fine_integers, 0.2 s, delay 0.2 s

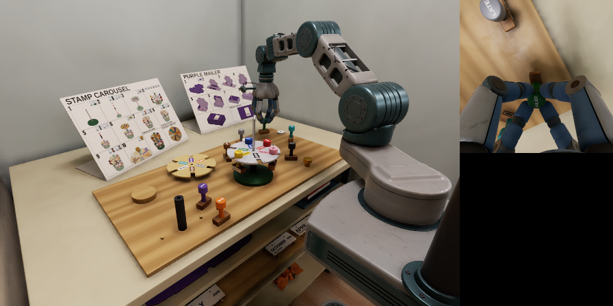R 688 -214 99, 0 0 -100, 31 -95 0, 20, tips 0 -20 157, 20 0 157, 0 20 157, -19 0 157. Base. Camera -85 543 452, 73 -53 -43, -60 -80 -2
68782,-21441,9892,31033,4849,-18,2030,0,-1973,15679,1999,0,15656,0,1957,15691,-1946,0,15713,0,0,0

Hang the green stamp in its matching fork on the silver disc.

65638,-13068,14560,30235,8446,29,530,0,-918,15133,393,0,14822,0,296,14805,-285,0,14838,2,1,2
